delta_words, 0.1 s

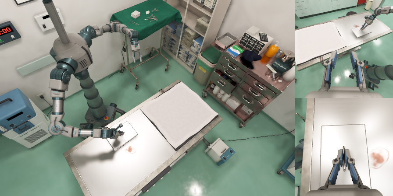R -192 1387 548, 45 83 34, 62 -1 -79, 5. L -66 1068 1071, 17 60 -79, -98 1 -21, 40. Base. Camera 1453, 1 84 54, 100 -2 0

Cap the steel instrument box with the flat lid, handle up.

R right 3 up 46 away 2 tipaway 0 close 5 L right 0 tipaway 0 B500500500
